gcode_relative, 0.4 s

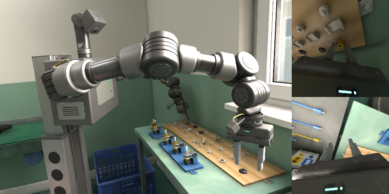R 673 -314 131, 0 -1 -100, -84 55 0, 50. L 524 442 24, 36 -9 -93, 23 97 0, 31. Base. Camera 481 -899 455, -17 97 -19, 98 16 -7

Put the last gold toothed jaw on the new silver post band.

T2 G91 G1 X1.6 Y-0.1 Z-1.8
